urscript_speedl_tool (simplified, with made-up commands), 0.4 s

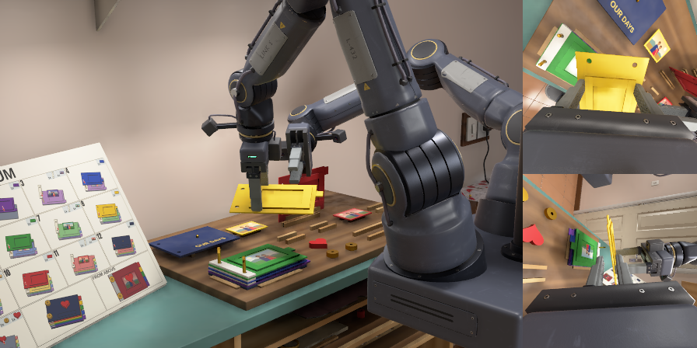R 62 342 1412, -16 30 -94, -9 -95 -29, 20. L -9 357 1314, 4 97 25, 14 -25 96, 83. Base. Camera 519, 0 24 97, 100 2 0

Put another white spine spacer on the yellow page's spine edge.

right: speedl(in_tool([0.225, -0.062, -0.163, 0.93, -0.37, 0.61]), a=5)
right: rq_move(172)
left: speedl(in_tool([0.005, -0.054, 0.033, 0.13, 0.04, -0.67]), a=5)
left: rq_move(86)
set_base([0.000, 0.000, 0.000])
